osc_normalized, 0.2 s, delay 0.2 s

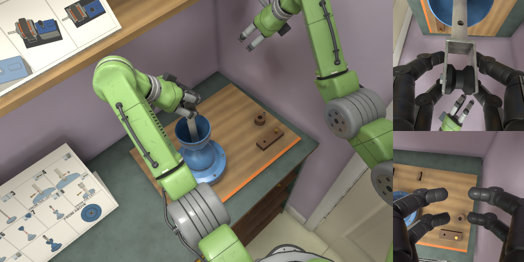R 612 -293 1241, 57 8 -82, 14 -99 0, 23, tips 18 -20 131, 18 19 131, -18 19 130, -18 -19 130. L 559 -12 1230, 0 -63 -78, 100 1 0, 30, tips 19 22 146, 18 -23 146, -18 -4 146, -18 5 145. Base. Camera 130 231 1786, 50 -28 -82, -63 -77 -12

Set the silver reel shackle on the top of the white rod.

[0.000, 0.000, 0.000, 0.000, 0.000, 0.000, 0.64, 0.000, 0.000, 0.000, 0.000, 0.000, 0.000, 0.000, 0.000, 0.000, 0.000, 0.000, 0.000, 0.000, 0.000, 0.000, 0.000, 0.000, 0.000, 0.50, 0.000, 0.053, 0.019, -0.003, -0.087, 0.029, -0.003, -0.078, 0.039, 0.000, 0.079, 0.040, 0.000, 0.000, 0.000]
